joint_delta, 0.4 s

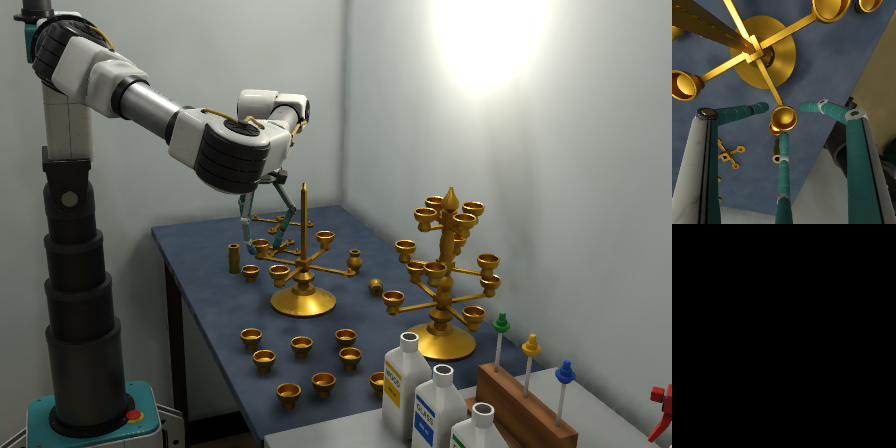R joints 62 56 -74 122 -108 91 74, 373 -176 117, 0 0 -100, -98 19 0, 53, tips 0 -33 199, 29 17 199, -28 17 199. Torso joints 373. Base. Camera -6 -1597 719, 34 87 -35, 93 -35 2

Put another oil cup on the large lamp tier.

R537484515480538530416501t500500500i500500500m499500500 B500500500
